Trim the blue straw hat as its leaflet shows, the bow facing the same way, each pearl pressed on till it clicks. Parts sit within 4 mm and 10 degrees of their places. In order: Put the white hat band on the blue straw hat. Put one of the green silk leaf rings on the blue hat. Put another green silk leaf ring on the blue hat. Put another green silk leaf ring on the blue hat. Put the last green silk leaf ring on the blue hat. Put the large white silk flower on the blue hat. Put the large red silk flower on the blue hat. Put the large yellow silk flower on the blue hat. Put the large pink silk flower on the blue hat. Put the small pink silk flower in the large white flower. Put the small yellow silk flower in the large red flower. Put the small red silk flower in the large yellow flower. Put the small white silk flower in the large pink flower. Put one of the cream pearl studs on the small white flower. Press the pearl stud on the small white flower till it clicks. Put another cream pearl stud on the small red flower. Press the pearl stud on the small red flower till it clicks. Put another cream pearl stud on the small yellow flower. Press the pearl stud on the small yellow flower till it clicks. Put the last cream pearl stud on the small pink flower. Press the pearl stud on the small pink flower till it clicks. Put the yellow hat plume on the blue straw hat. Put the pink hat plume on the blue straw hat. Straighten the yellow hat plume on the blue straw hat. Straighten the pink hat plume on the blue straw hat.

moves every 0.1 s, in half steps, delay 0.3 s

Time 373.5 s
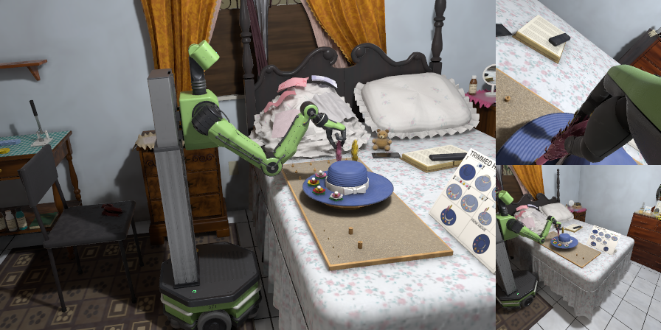C522 R587665712516599502598484514006t515531624i516561625m507544567r490541558e511678698

hold
Rt500499500m500500502r500500502
Ri499501500m500499503r500500504
Rm500499504r500500504
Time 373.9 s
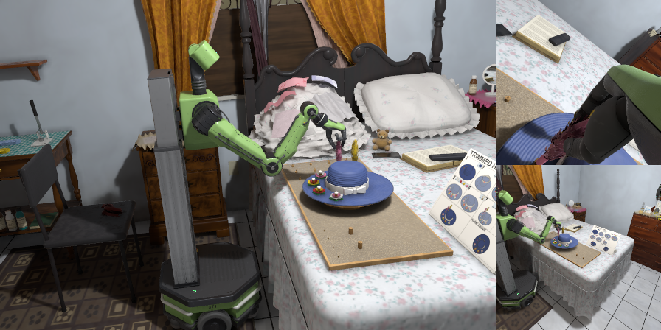C522 R587665712516599502598484514011t516528624i516564625m507544568r490540560e511678698

Rr500500503
Rm499500502r500500502
Rm499501502
hold
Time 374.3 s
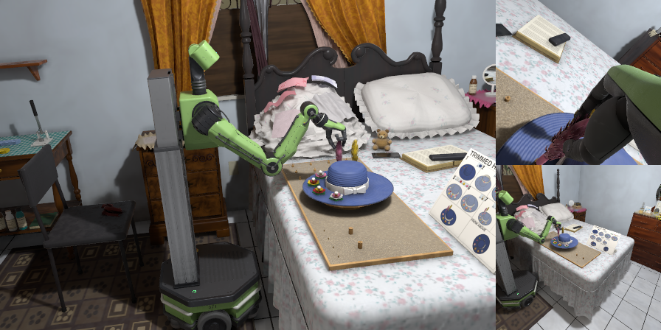C522 R587665712516599502598484514013t516527624i515566625m507543571r490540564e511678698

Rt499493500i500507500
hold
hold
Rt500498500
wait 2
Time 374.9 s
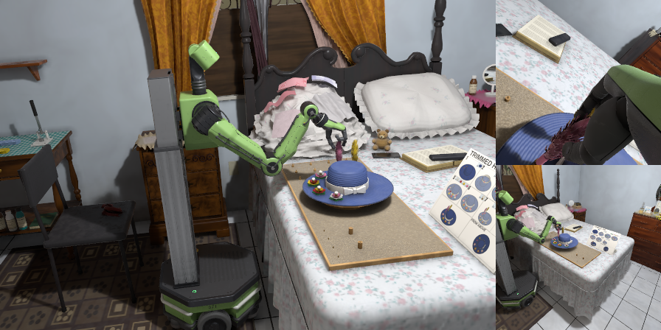C522 R587665712516599502598484514020t515523624i515572625m506544574r490540566e511678698

R500488500
R500464500
R497436505500498498500
R491416514501496496500
R480416526503492488500
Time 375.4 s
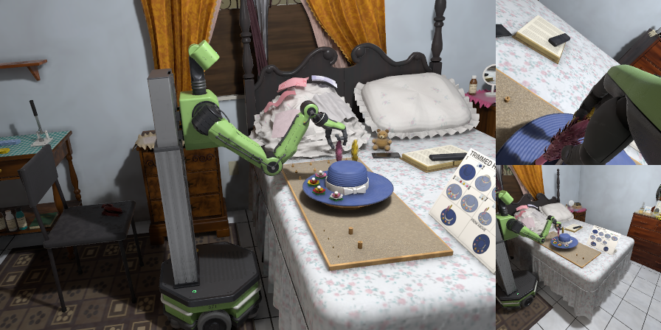C522 R587664712516599502598484514023t515520624i515574625m506544574r490540566e511678698

R468436540504486476500
R462458547507484471500
R462466549507484471500
R467470546507486477500
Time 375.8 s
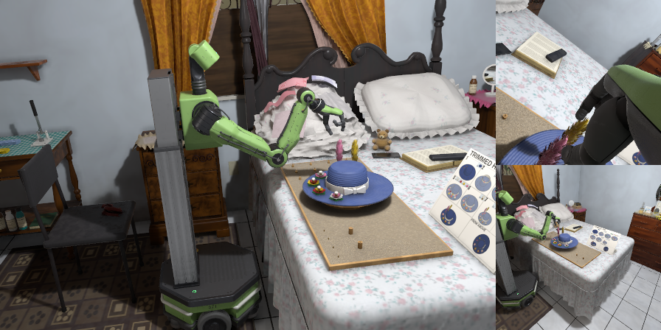C522 R585648715521598504596478517023t515520624i515574625m506544574r490540566e517670701

R472476541506486485500
R479484530502490492500
hold
hold
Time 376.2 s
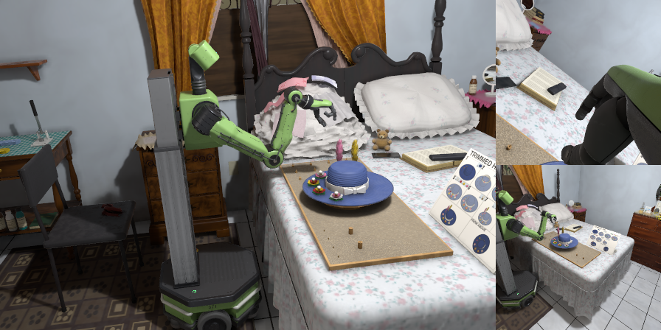C522 R579640725538592512588460526023t515520624i515574625m506544574r490540566e513673709

hold
R516512485499506506500
R532520467497512514500
R543524455495516523500
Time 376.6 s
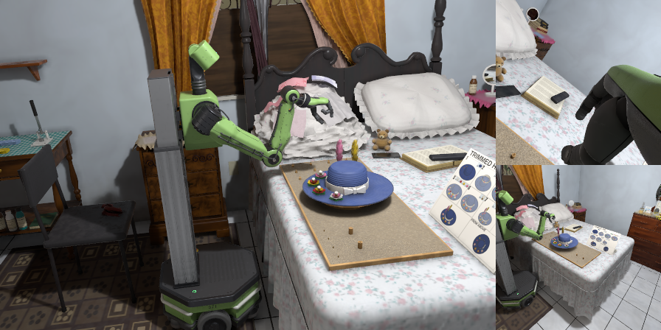C522 R577638728540591513586458529023t515520624i515574625m506544574r490540566e512673712

R544526453493516529500
R543540457493516529500
R538556460494514525500
R525570471496508516500
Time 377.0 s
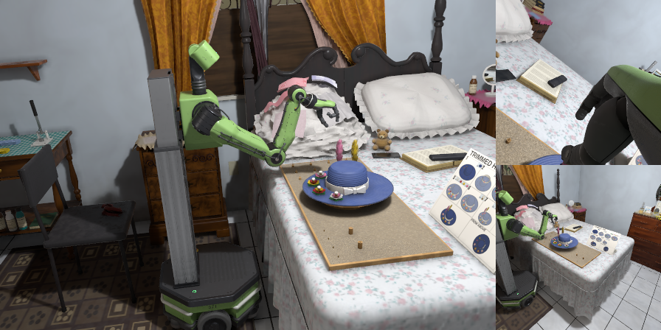C522 R583642721530595508592469522023t515520624i515574625m506544574r490540566e515671707

R512578484499504506500
R503572495
R500556498
R500530500
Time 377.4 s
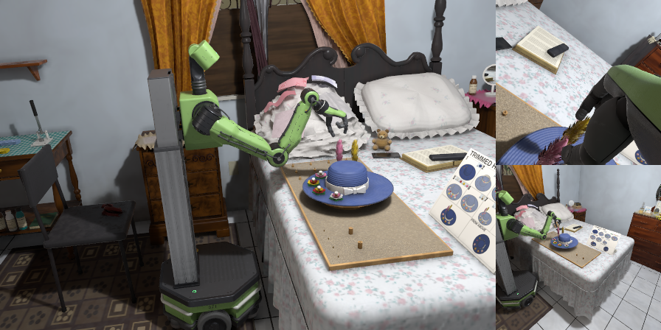C522 R589654714515599503598485516023t515520624i515574625m506544574r490540566e518669700

R500512500
hold
hold
Rt500509500i500492500
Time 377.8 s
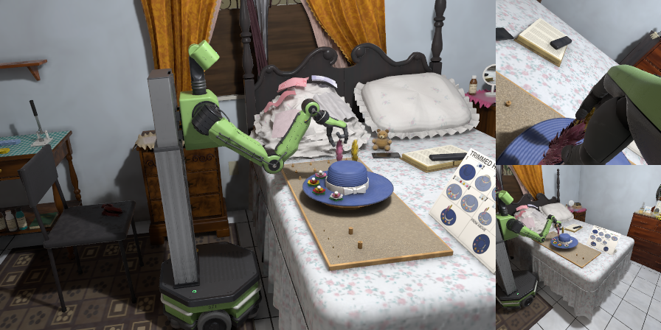C522 R589663713515599503598484515023t515520624i515574625m506544574r490540566e513676699

Rt500512500i500488500
Rt500512500i500488500
Rt500501499i500497499
Rt501505498i501494498m500500498r500500498
Rt501506498i501493498m500500497r500500497
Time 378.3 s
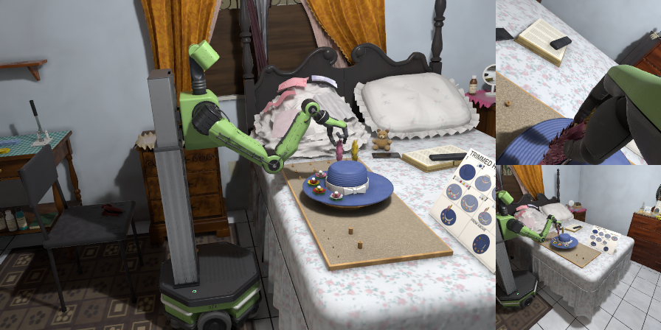C522 R589663713515599503598484515011t515529624i515565626m506544574r490540566e513676699

R499502498500500500500
R497502495500502500500m500500497r500500497
R494504490m500500497r500500497
R494504490500502500500m500500497
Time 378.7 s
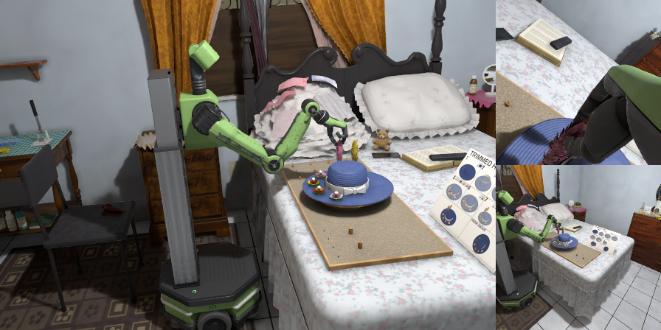C522 R589663713515599503598484515006t515531624i516561625m506544572r490540564e513676699

R496504493500502500500t501506499m500500497r500500497
hold
Rt500506499m500500497r500501498
R500502500
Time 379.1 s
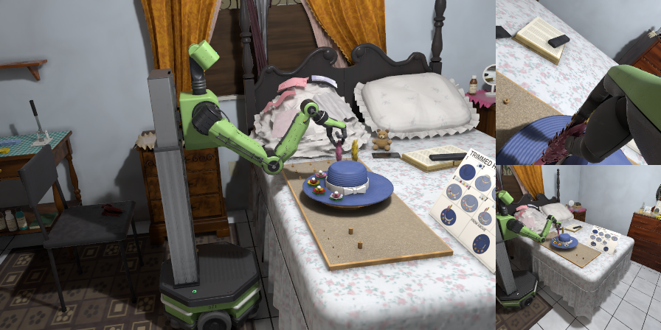C522 R588663712516599502598484514006t515532624i516560625m506544569r490540560e512677698

hold
Rt500503499i500497499
Rt500499500i500500501m500500501r500499500
Rt500498500i500502500
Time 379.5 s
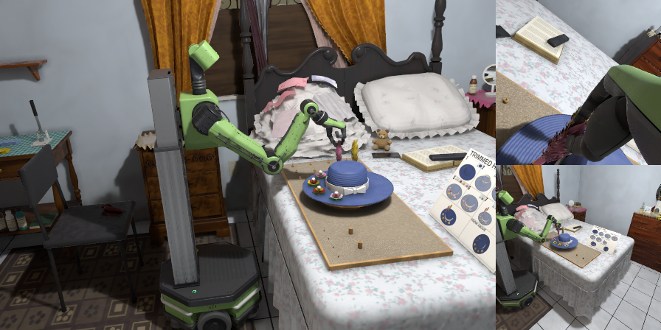C522 R587663711516599502598484513005t515533624i516560625m506544566r490541558e512677698

Rt500497500i500503500
Rt501497500i500503499
hold
Rt500498500i499502500m500500502r500500504
Rt500498500i500502500m500501504r500500505
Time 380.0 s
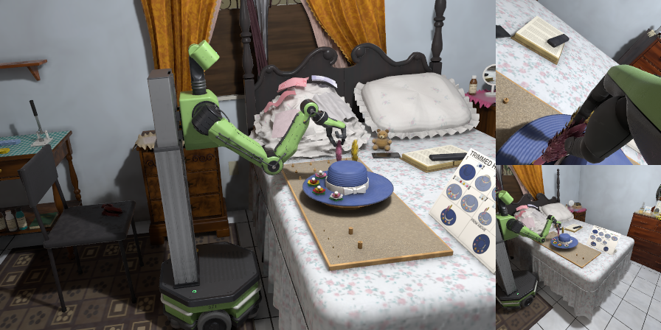C522 R588663711516599502598484513008t515530624i516562625m506544566r490540558e512677698

Ri500502501r500500505
Rm500501503r500500504
Rm500500502r500500503
Rm500500502
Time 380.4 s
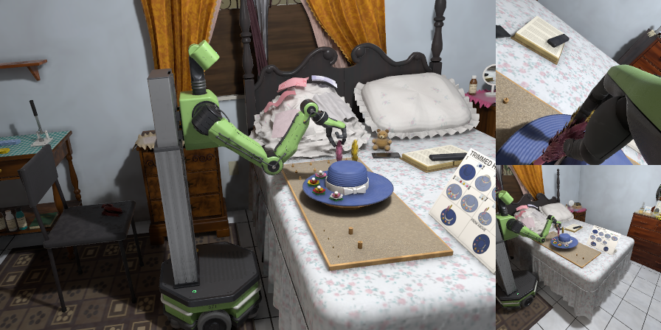C522 R588663711516599502598484513012t515528624i515566625m506544569r490540562e512677698

Rm500500502
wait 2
R500476500t500496501i500504500m500499501
R498448501
R491424510501496496500t500497500i499503500m500499501
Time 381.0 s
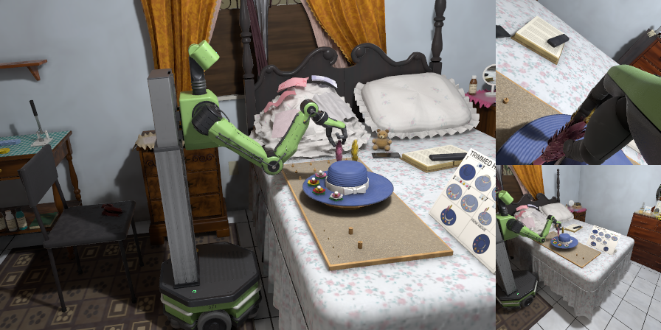C522 R588663711516599502598484513013t515527624i516567626m506545572r490540566e512677698

R485420521502492492500
R473432535504488482500m500500501
R465452543506486475500
R462468549507484471500
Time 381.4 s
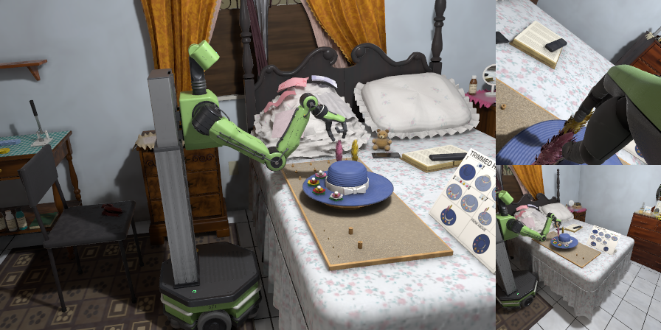C522 R587654712516599503598483514018t515524625i516570626m506544574r490540566e516672699

R464474547506484473500
R470480542505486481500
R475484537505488489500
R484492523
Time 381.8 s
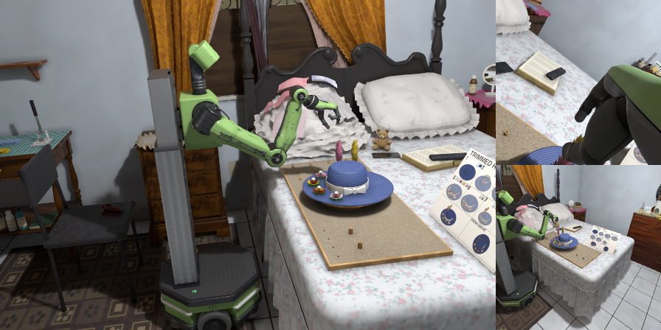C522 R581642720532595508592468522018t515524624i515570626m506544574r490540566e515671706

R493498511500496498500
hold
R500504500500500500500
hold
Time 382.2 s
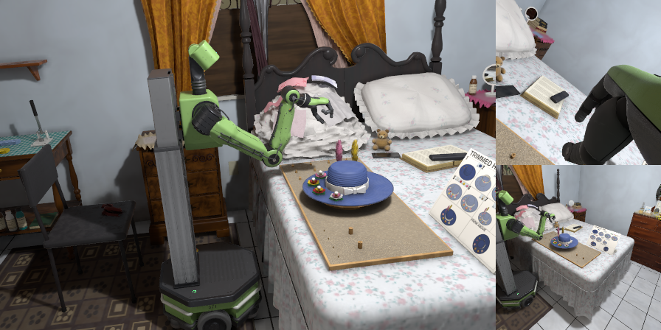C522 R577638728540591513586458528018t515524624i515570626m506544574r490540566e512673712

hold
hold
hold
hold
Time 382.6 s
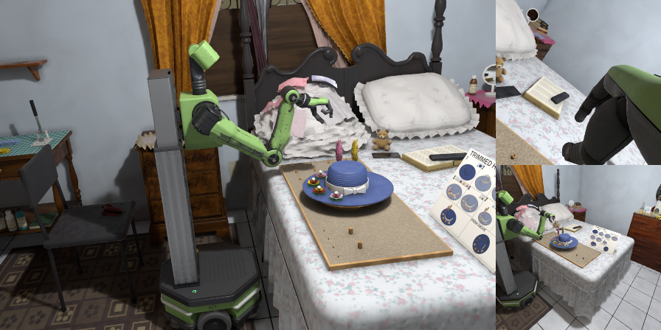C522 R577638728540591513586458529018t515524624i515570626m506544574r490540566e512673713

hold
hold
hold
hold
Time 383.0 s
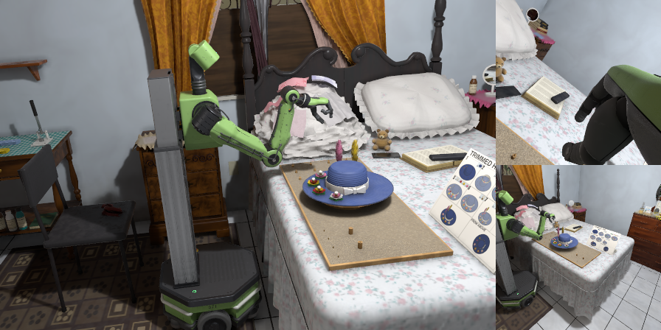C522 R577638728540591513586458529018t515524624i515570626m506544574r490540566e512673713

hold
hold
hold
hold
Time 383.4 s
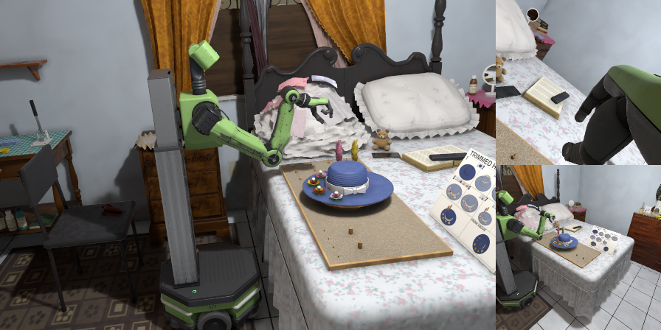C522 R577638728540591513586458529018t515524624i515570626m506544574r490540566e512673712

done
